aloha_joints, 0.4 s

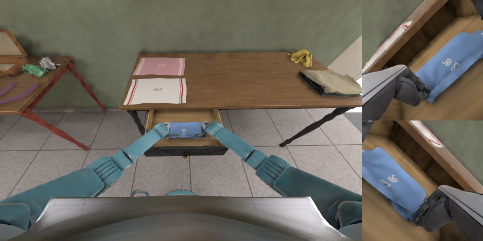R joints 32 15 -50 64 7 -47 45, 515 -147 692, -6 0 -100, 100 3 -6, 0, tips 15 31 124, 21 44 124, 4 43 123. L joints 31 6 -48 60 -3 -51 51, 508 88 691, -7 0 -100, -100 -3 7, 0, tips 14 -43 123, 22 -47 125, 5 -44 123. Torso joints 355. Base. Head 0 55. Camera 124 0 1400, 57 0 -82, 0 -100 0
[0.540, 0.100, -0.832, 1.040, -0.050, -0.893, 0.889, 0.00, 0.014, -0.043, 0.123, 0.022, -0.047, 0.125, 0.005, -0.044, 0.123, 0.552, 0.269, -0.866, 1.112, 0.122, -0.819, 0.788, 0.00, 0.015, 0.031, 0.124, 0.021, 0.044, 0.124, 0.004, 0.043, 0.123, 0.355, 0.000, 0.000, 0.000, -0.001, 0.960]

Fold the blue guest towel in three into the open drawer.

[0.545, 0.094, -0.831, 1.022, -0.032, -0.896, 0.874, 0.00, 0.019, -0.074, 0.105, 0.017, -0.023, 0.110, 0.005, -0.035, 0.118, 0.555, 0.265, -0.867, 1.094, 0.141, -0.818, 0.774, 0.00, 0.019, 0.067, 0.107, 0.018, 0.023, 0.111, 0.006, 0.034, 0.118, 0.355, 0.000, 0.000, 0.000, -0.001, 0.959]
